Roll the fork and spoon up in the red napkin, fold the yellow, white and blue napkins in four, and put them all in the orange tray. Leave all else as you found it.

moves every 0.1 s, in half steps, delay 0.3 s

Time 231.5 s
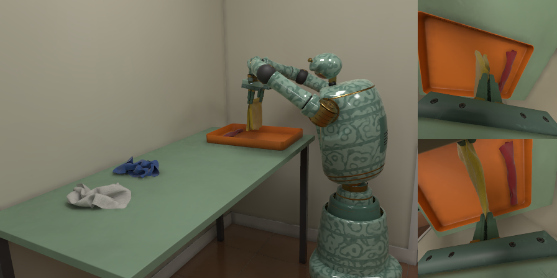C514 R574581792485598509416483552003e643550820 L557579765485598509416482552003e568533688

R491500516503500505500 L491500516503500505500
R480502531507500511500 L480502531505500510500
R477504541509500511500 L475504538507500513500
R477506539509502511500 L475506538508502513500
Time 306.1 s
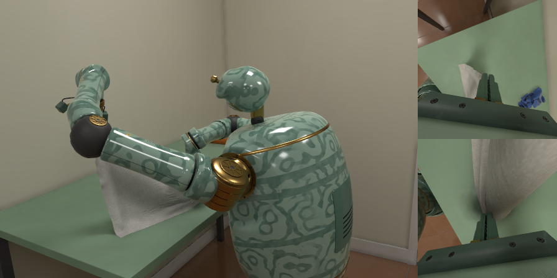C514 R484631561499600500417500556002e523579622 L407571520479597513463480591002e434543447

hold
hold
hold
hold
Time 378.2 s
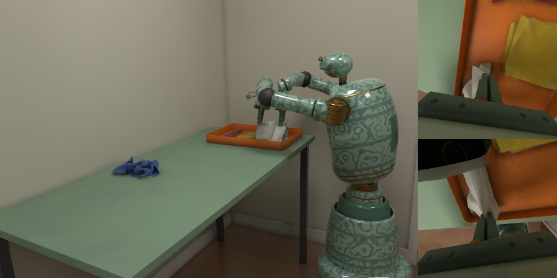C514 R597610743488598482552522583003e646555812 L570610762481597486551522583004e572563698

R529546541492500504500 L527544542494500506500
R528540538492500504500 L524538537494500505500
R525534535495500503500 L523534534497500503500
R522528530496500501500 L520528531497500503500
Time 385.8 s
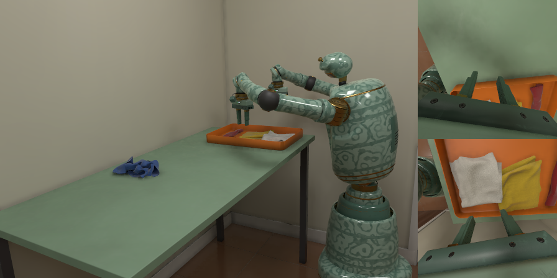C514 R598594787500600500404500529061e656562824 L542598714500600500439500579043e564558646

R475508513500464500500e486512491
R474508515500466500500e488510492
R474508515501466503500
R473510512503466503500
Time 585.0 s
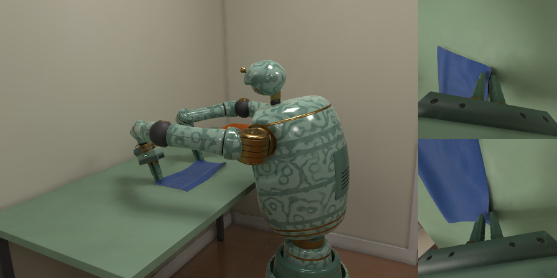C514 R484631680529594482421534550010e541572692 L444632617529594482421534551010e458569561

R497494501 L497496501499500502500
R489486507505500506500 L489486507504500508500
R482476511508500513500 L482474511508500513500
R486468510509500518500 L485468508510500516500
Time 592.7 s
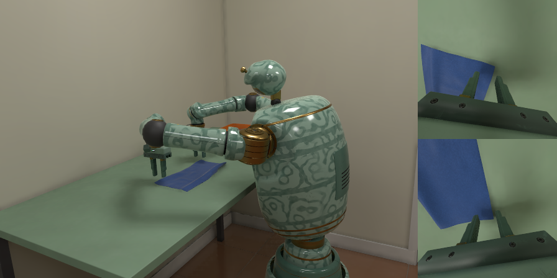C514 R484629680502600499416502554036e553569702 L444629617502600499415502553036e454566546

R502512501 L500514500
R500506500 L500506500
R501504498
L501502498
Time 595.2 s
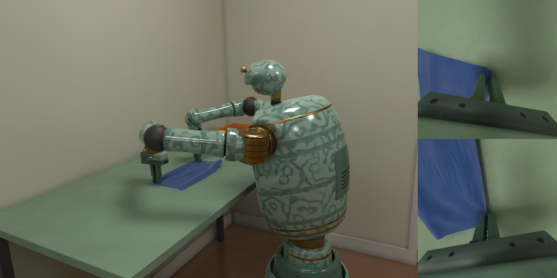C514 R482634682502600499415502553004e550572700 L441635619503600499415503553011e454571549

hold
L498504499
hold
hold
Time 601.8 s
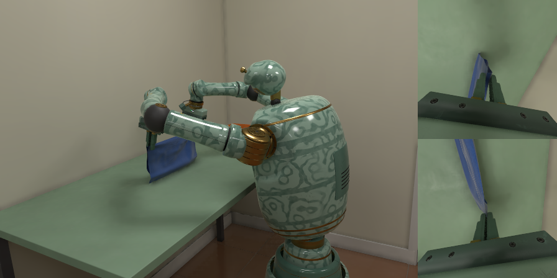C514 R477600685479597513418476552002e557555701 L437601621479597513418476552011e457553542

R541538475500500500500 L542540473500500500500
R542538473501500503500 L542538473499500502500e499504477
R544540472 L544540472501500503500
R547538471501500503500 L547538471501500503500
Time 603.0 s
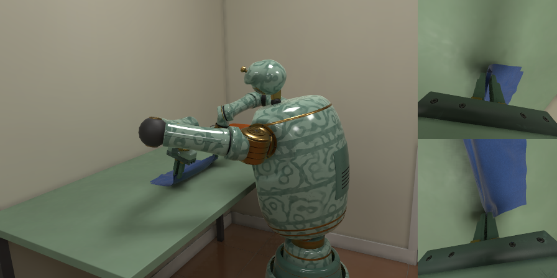C514 R506626666474595517420469551002e570563709 L466626603474595517420469551011e455561527

R521514488e498498499 L521514488499500502500
R513508492501500503500 L514510490
R508504496 L508504494502500501500
R503500497500500500500
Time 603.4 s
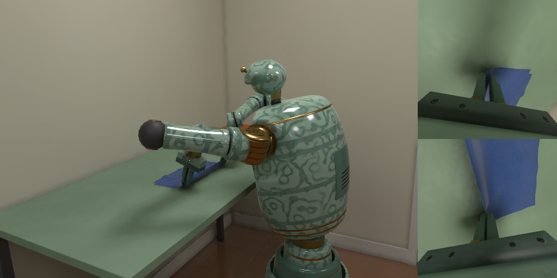C514 R513631662471594518421466551002e570564710 L473631599471594517420466550011e455562527

L500498500
R500498500
hold
hold
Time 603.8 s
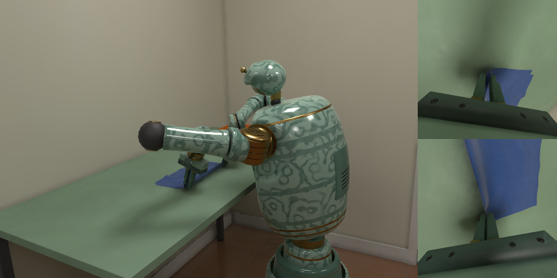C514 R513631662471594518421466551002e570564710 L473632598471594518420466550011e455563527

hold
R500500500500500500511 L500500500500500500510
R503498499 L503498499500500500503
R503498499 L503498499
hold
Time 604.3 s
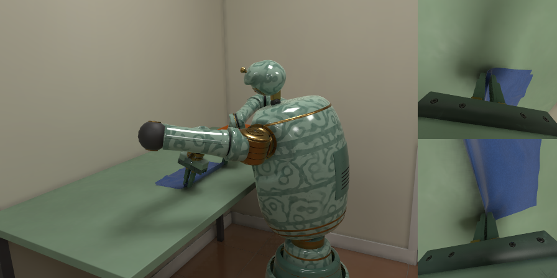C514 R513631662471594518421466551013e570564710 L473632598471594518420466550021e455563527

R500498500500500500513 L500498500500500500513
R503498499 L503498499
R508492494 L508492494
R518486489 L518486489
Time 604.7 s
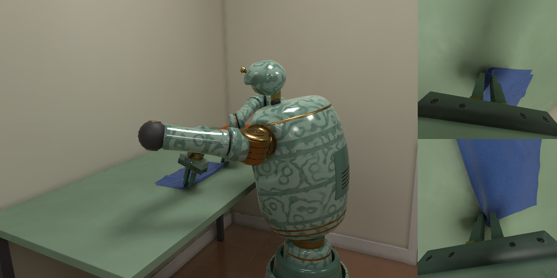C514 R514631662471594518421466551026e570564710 L473632598471594518420466550027e455563527

R521478486 L523478486
R521470486 L523472486
R516462490 L516462490
R508452496 L505450497
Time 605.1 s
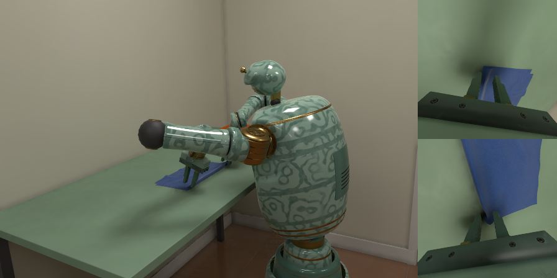C514 R516629660471594518421466551026e571562710 L476629596471594518420466550027e455560526

R500458500 L500456500
R497476501
L500494500
hold
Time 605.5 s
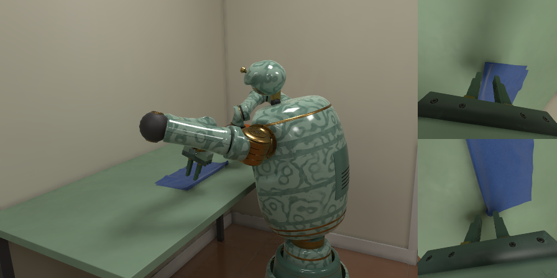C514 R518620659471594518421466551026e573555709 L478620595471594518420466550027e457554524

R503500499
R499498496498508499503 L493498508498508499503
R494494492492520498500 L476492524492522498500
R490492486489530496500 L464490535489532496504
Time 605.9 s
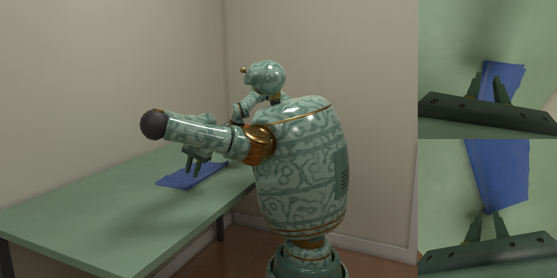C514 R518619659471594518421466551026e573555708 L478620595471594518420466550027e457553524

R488494484487536496500 L464488541487536494500
R488494484487536496505 L468488542487536494504
R488494484487534496500 L470490541489536496500
R489496482487534496503 L473492540489536496504
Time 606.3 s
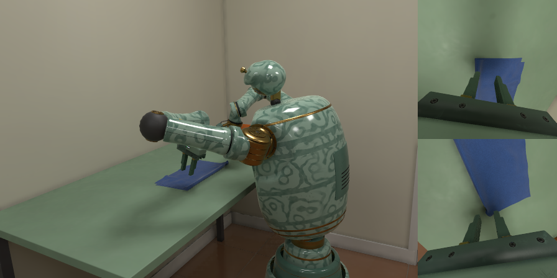C514 R516618656477596516431472567029e569552706 L472618602477596516431473567034e456556527

R487496481487536496500 L475492538489536496500
R486496479487536496503 L480492538489534496504
R484498478487534496500 L484496537487534496500
R484500478489534496503 L487498536489536496504
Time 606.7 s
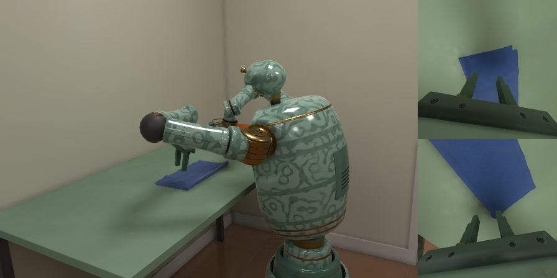C514 R513617653484598512450482585037e565549703 L466616611484598512451482585042e455558534

R484500478492536498500 L490498539492536498500
R484500478494534498503 L492500537497534497504
R483500476494534498500 L494500538497534497500
R481502475494534498503 L496500541497536497504
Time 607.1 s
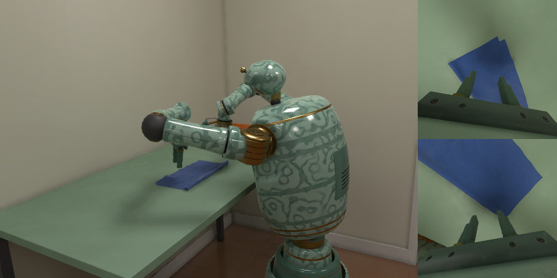C514 R510617648490599507474490596043e560546699 L463616619490599506474491596050e455560543

R481504475496536499500 L499500542496536499500
R481506475496534499503 L501502542496534499504
R479506473494534498500 L503502543496534499500
R477506472494534498504 L506502546497536497504
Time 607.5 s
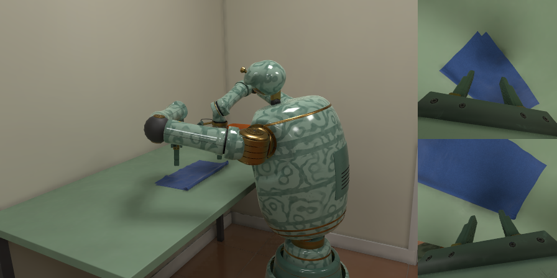C514 R506618643493600506499494600049e554543694 L462616627494600505499495600058e456563552

R477506472495534496500 L507504544497536497500
R476508469497536497503 L511506545497534497505
R477510468496536499500 L513506546497534497500
R477510468494534498503 L515506545496534499504
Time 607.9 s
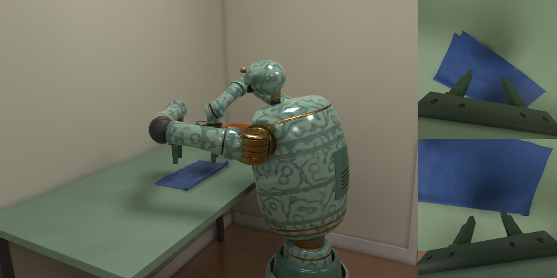C514 R501620638497600504524497597056e548542687 L463617637497600503525498597066e458566563

R475512467494534498500 L520508544496536499500
R479510473496526499500 L518506535498528499500
R492504487498514499500 L510504516
hold
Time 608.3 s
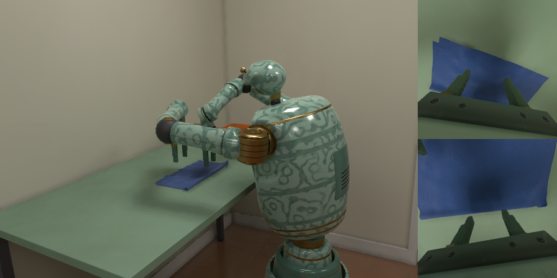C514 R495622631500600501548499587062e541542680 L466619646499600500549500587075e463570574

hold
hold
R501500498
R501502498
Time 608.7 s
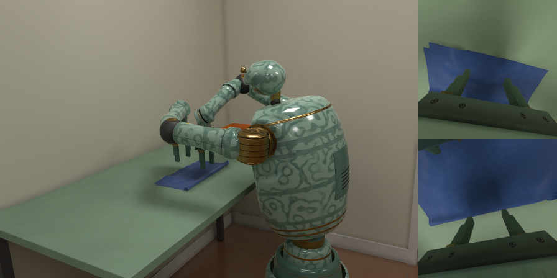C514 R494623629500600500554500584062e540542679 L467619648500600500553500585075e464571576

R498512499
R497524501
R497530501
R499530502 L502498501
R500530500
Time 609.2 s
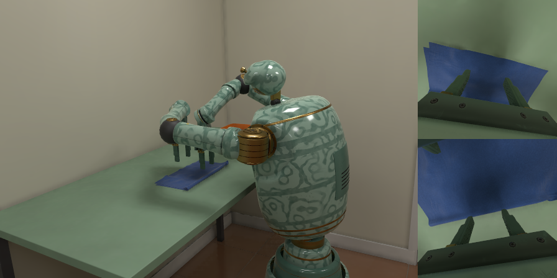C514 R494625629500600500554500584062e539544679 L467619648499600500553500585075e464571576

R501530498
R501522498
R503514499
R502506501
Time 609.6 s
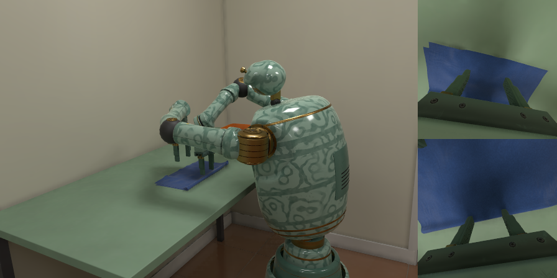C514 R493631630500600500554500584062e537548679 L467619649499600500553500585075e465571576

R502504501
R500502500
hold
hold
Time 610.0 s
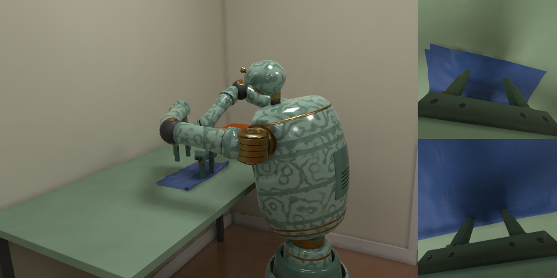C514 R493634629500600500554500584062e537549679 L467619649499600500553500585075e465571576

hold
R501500498500500500491
hold
R502502501
hold
R502502501502500501494
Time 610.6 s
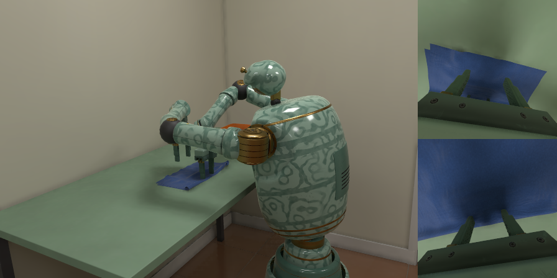C514 R493634629500600499554501584053e537549679 L467619649500600500553500585075e465571576

hold
hold
hold
R502502501500500500493
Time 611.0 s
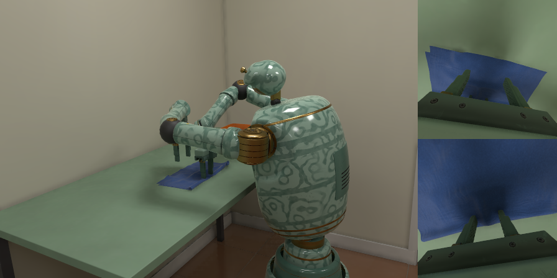C514 R493634629499600500554500584047e537549679 L467619648499600500553500585075e465571576

hold
hold
hold
R501502498501500498493
hold
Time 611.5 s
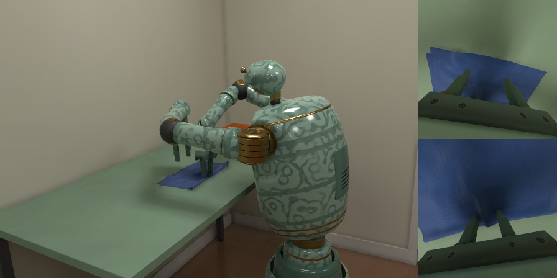C514 R493634630499600500554501584041e537549679 L467619649499600500553500585075e465571576

hold
hold
R502502501500500500493
hold
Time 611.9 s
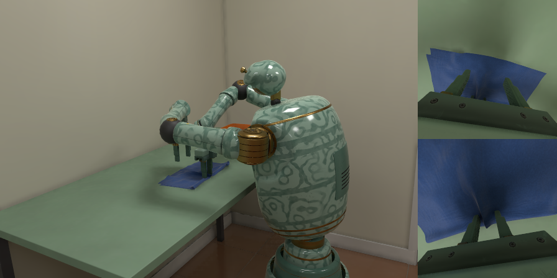C514 R493634629500600500554500584033e537549679 L467619649499600500553500585075e465571576

hold
hold
R503502499502500501493
hold
hold
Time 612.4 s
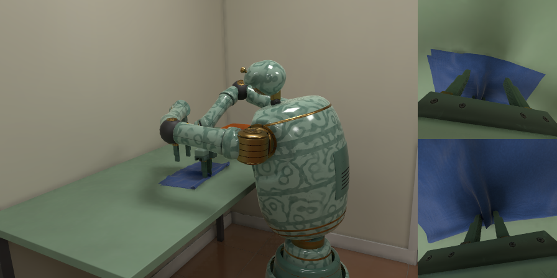C514 R493634629500600499554501584027e537549679 L467619649499600500553500585075e465571576

R500504500
R500504500501500498493
hold
hold
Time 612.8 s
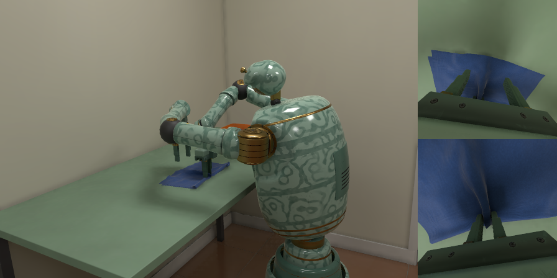C514 R493634629499600500554500584020e537549679 L467619649499600500553500585075e465571576

hold
R502504501500500500495
hold
hold
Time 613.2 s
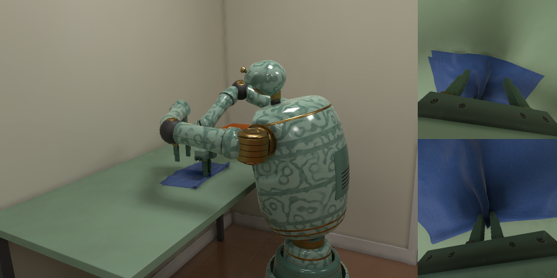C514 R493634629500600500554500584013e536549679 L467619649499600500553500585075e465571576

hold
R502504501500500500495
hold
hold
hold
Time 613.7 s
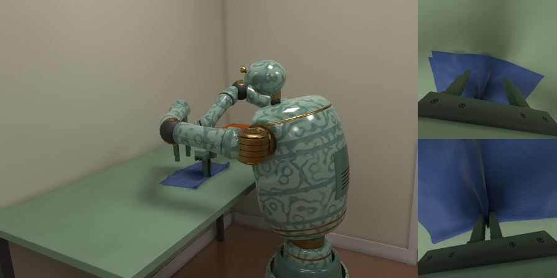C514 R493634629500600500554500584003e537549679 L467619648499600500553500585075e465571576

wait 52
R502496501 L501508498
R502490501 L503518499
R501484498 L503522499
R501482498 L503520497
R502482501 L503520497
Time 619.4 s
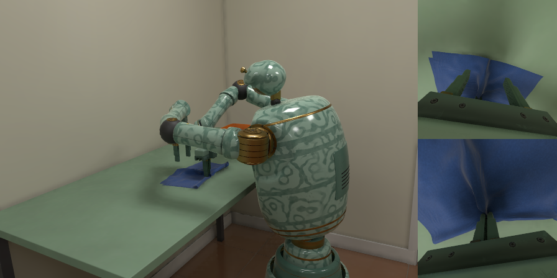C514 R493634630500600500554501584003e537548679 L467621648499600500553500585075e464572576

R502484501 L505520497
R500490500 L504514499
hold
R501498498
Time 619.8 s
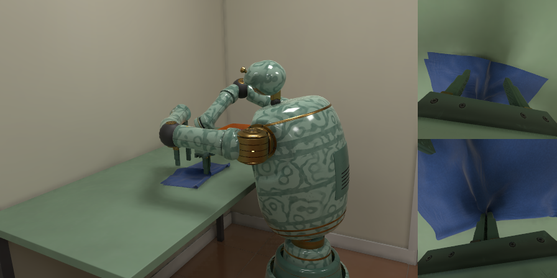C514 R493631630500600500554501584003e538546679 L468625648500600500553500585075e464575576

hold
hold
hold
L505514497
L509530497
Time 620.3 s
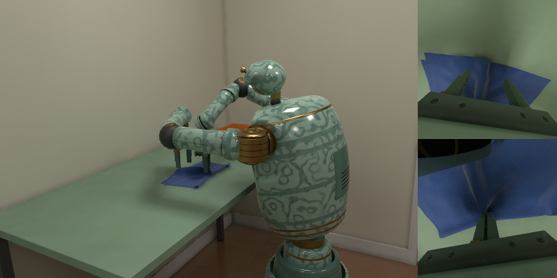C514 R493630629500600500554500584003e538546679 L468626648500600500553500585075e464575576

L508536496e499516497
L504532499
L503522499
L500514500
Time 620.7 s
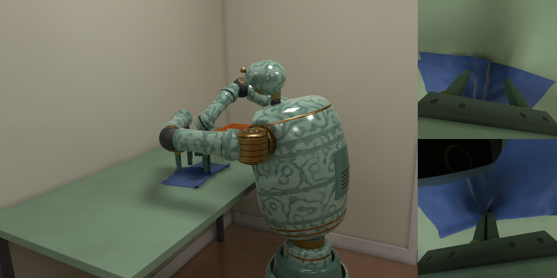C514 R493630629500600500554500584003e538546679 L469631648500600500553500585075e464578575

L500508500
hold
L501504498
hold
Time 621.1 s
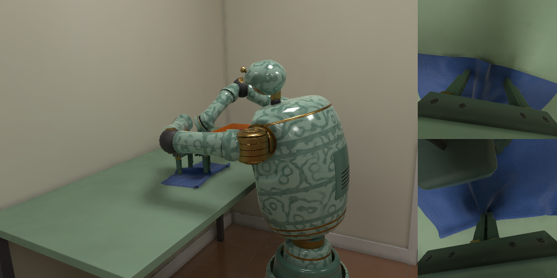C514 R493630629500600500554500584003e538546679 L469635648500600500553500585074e464580575

hold
L503504499498500499490
L503504499498500499490
L500504500
hold
L501504498500500500494
